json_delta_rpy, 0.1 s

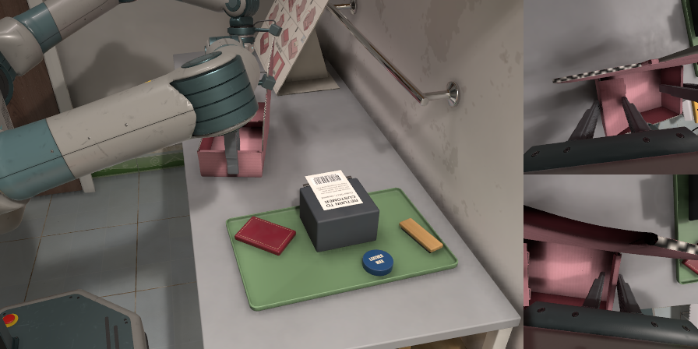R 566 0 771, 0 0 -100, -37 -93 0, 28. L 642 186 804, -10 -26 -96, -34 -90 28, 52. Base. Camera 364 -959 1412, 22 79 -57, 96 -29 -4

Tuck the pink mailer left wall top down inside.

{"right": {"position": {"x": -0.1, "y": 0.2, "z": 16.1}}, "left": {"position": {"x": 1.7, "y": 2.3, "z": -5.5}, "rotation": {"roll": 2.0, "pitch": -0.5, "yaw": 0.0}, "grip": 0.38}}
